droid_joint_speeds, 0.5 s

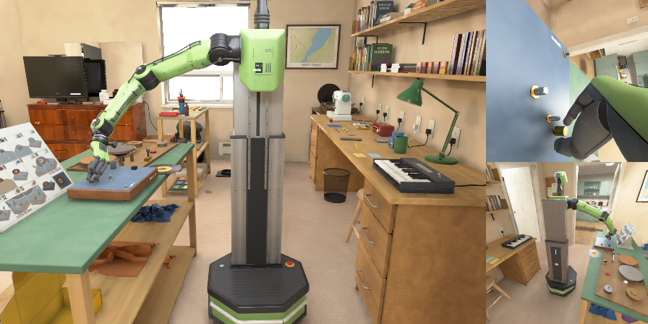R joints -42 69 57 36 15, 281 -658 70, 40 -44 -81, 74 68 -1, 12, tips 15 28 125, 15 66 125, 7 44 75, -10 40 66. Torso joints 800. Base. Camera 1516 -134 475, -96 4 -27, 4 100 0

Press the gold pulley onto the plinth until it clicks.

[0.01, -0.02, 0.01, -0.04, 0.02, 0.93, 0.000, 0.012, 0.000, 0.002, -0.009, 0.000, 0.000, 0.000, 0.000, 0.000, 0.000, 0.000, 0.000, 0.000, 0.000, 0.000]
